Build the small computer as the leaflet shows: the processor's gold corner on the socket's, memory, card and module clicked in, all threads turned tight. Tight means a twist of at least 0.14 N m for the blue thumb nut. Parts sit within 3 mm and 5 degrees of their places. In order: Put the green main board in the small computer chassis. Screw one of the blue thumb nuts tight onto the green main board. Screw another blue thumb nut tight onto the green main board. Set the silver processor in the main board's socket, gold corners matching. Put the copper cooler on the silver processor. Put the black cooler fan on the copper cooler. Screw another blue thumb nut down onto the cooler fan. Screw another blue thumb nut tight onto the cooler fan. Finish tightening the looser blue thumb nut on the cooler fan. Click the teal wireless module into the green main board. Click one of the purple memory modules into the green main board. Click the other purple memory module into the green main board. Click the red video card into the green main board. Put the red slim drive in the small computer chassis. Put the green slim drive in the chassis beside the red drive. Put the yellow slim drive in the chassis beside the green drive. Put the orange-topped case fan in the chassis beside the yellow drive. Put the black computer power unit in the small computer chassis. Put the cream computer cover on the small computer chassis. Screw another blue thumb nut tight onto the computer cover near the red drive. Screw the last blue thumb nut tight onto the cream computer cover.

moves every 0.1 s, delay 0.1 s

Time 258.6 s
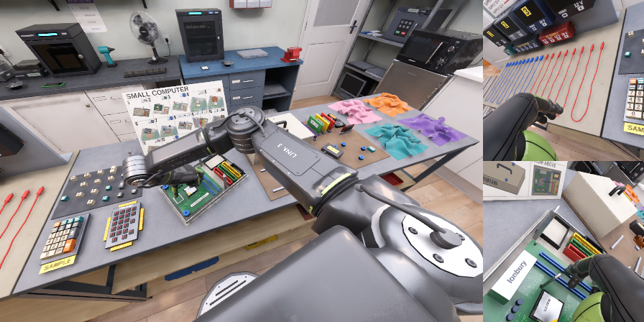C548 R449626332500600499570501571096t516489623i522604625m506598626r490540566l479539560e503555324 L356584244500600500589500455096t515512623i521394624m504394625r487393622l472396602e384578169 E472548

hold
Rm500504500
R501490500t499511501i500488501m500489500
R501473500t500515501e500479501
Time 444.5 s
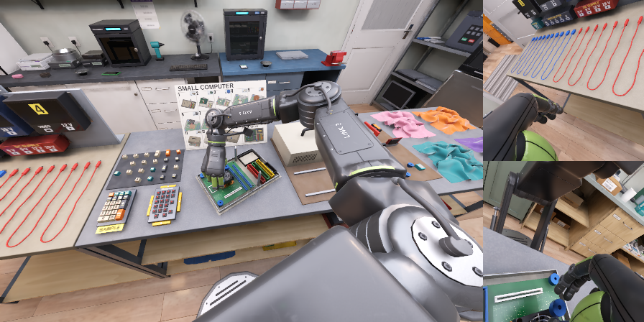C548 R480620333500600500499500400028t515525625i524568625m507568626r490541564l478540558e542546337 L356585244500600500589500455096t515512623i521394624m504394625r487393622l472396602e385579169 E472548

R501499500500495500500
Rr500499501l500500501
Rr500499501
Rt500506500i500495500m500494500r500499501
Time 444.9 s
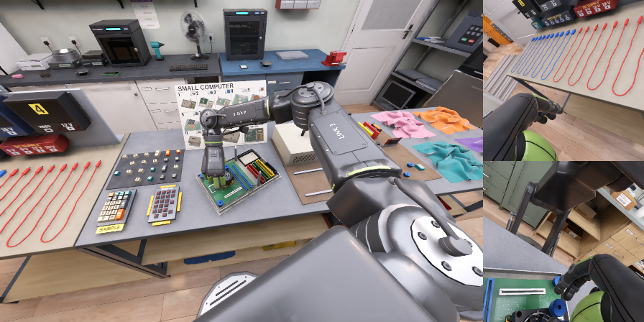C548 R480620333500600499503499400028t515525625i524568625m507568626r490540565l478540559e541547337 L356585244500600500589500455096t515512623i521394624m504394625r487393622l472396602e385579169 E472548

hold
R501499500500501500500t500506500i500495500m500494500
Rt500501500i500494500m500494500
R502499499500501500500t500500499i500495500m500494500
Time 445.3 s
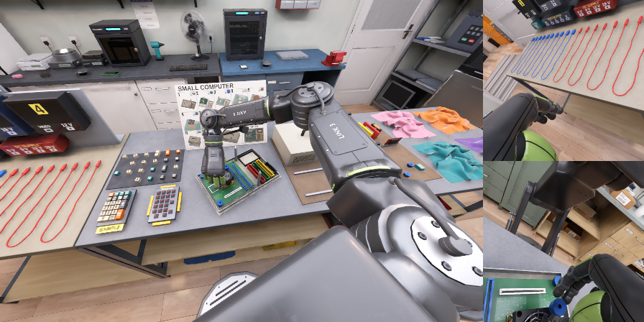C548 R480620333501600499502499400017t515529625i524562626m507561626r490540566l478540559e541547337 L356585244500600500589500455096t515512623i521394624m504394625r487393622l472396602e385579169 E472548

R502499499500502500500i500494500m500499499
Ri499494500
R501499500501501500500t500503499i499499499m500497499
R501499500501503500500t501509498i499497498m499494498r500500499l501500499
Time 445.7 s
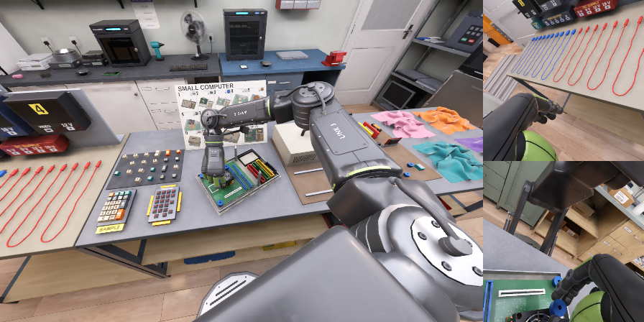C548 R480620333501600500500500400016t515528624i524558626m507560625r490540566l478540559e542546337 L356585244501600500589500455096t515512623i521394624m504394625r487393622l472396602e385579169 E472548

R501499500500512501500t501512497i499496498m499493498r500500497l501500497e509496500
R501499500500521501500t501513497i499494498m499493498
R501499500500530500500i498493498m500494498r500500497
R501499500500538500500t503512497r500500497l501500498
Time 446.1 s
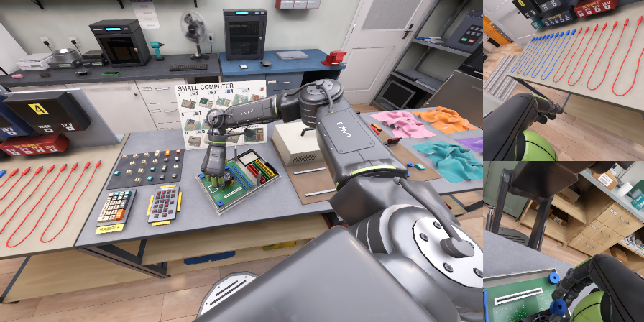C548 R480620333501600500471500404012t513530624i524558625m506558626r490540563l479540556e549545337 L356585244500600500589500455096t515512623i521394624m504394625r487393622l472396602e385579169 E472548

R500499500500541501500t505514497m500493497l501501498
R500499500500540501500t505515496i498492497m500492496r500500497l500500498
R500499501500536500500t506517495i498491497m500491496r500500497l500500498
R500499501500529500500l500500498
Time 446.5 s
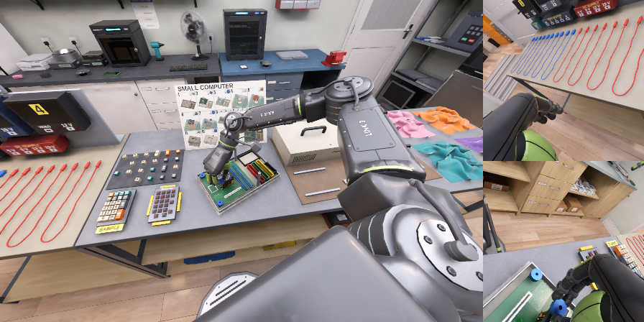C548 R480620333501600499422501437012t512531624i524558625m507558625r490540559l479540554e562542335 L356585244500600500589500455096t515512623i521394624m504394625r487393622l472396602e384579169 E472548

R501499500500517501500r500501498l500501498
R501499500t507517495
hold
Rt508517495r499501499l500501499
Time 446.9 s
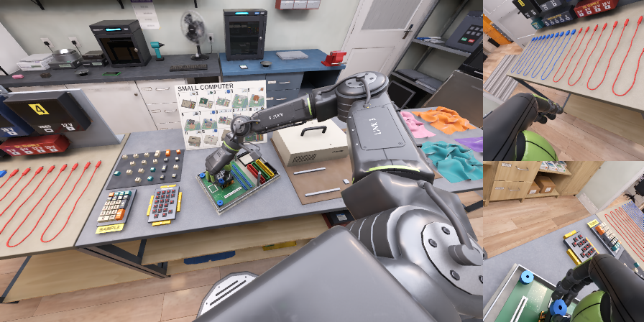C548 R480620333500600499414500449012t512531624i524558626m507558626r490541557l478541551e565540334 L356585244500600500589500455096t515512623i521394624m504394625r487393622l472396602e384579169 E472548

Rt506513496i498493497m499493497
Rt502504499i499498499m500498499r500501500
R501499500500497500500t500499500i500501500m500501500r501499501l500499501
R501499500500489500500t500497500i500503500m500503500
R501499500501479500500t500495500i500505500m500505500
R501499499501470500500t502493500i500510500m500510500r500500502l501499503
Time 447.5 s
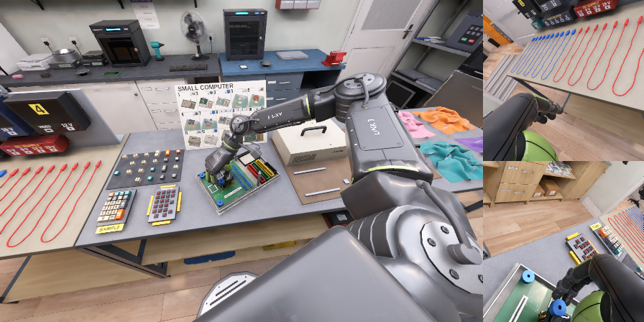C548 R480620333500600500421500439017t511528624i524561626m507561626r491540558l478541552e562542335 L356585244500600500589500455096t515512623i521394624m504394625r487393622l472396602e384579169 E472548

R502500499500463500500t503498500m500507499r499501505l501499504
R502500498499460499500i500504499r499500504l500499503
R502499498500461499500t502502500r500499503e465502503
R501499499500465500500i500499500r500499503l500500502
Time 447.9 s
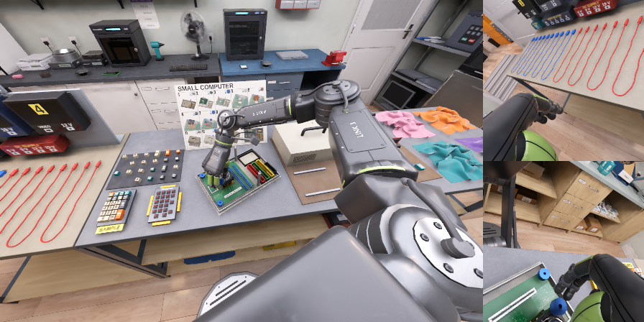C548 R480620333500600500465500406029t514525624i524569625m507568625r490540562l478540556e549545337 L356585244500600500589500455096t515512623i521394624m504394625r487393622l472396602e384579169 E472548

R501499500500472500500r500500502
R502499499500484500500r500500502
R502499499r500500502l500500502
Rm499499501
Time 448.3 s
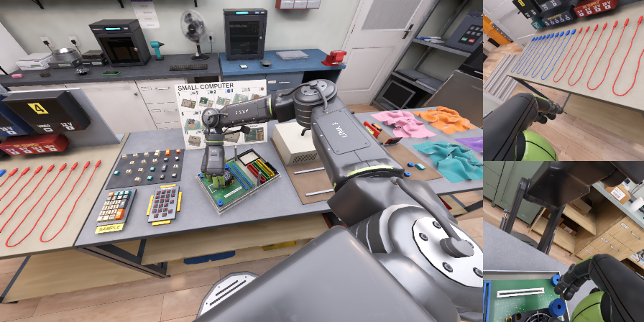C548 R480620333500600499499499400028t515525624i524568625m507568625r490540565l478540558e542545337 L356585244501600500589499455096t515512623i521394624m504394625r487393622l472396602e385578169 E472548

hold
Rt500504500i500495500m500496500
Rm500495500
Rt500504500i500494500m500495500
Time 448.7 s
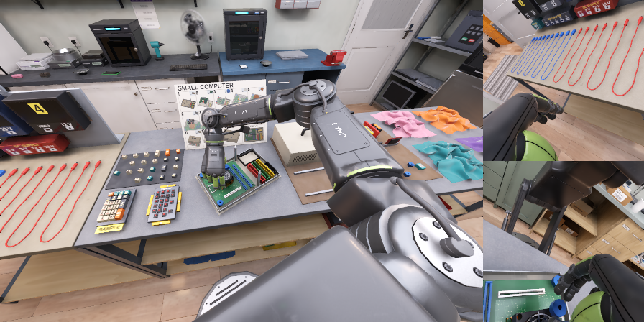C548 R480620333500600500499500400023t515527624i524566626m506566625r490540566l478540559e542545337 L356585244500600500589500455096t515512623i521394624m504394625r487393622l472396602e384578169 E472548

Rt500501500i500494500m500495500
Rt500499500i500494500m500495500
Ri499494500m500495500
Ri499499500m500495500
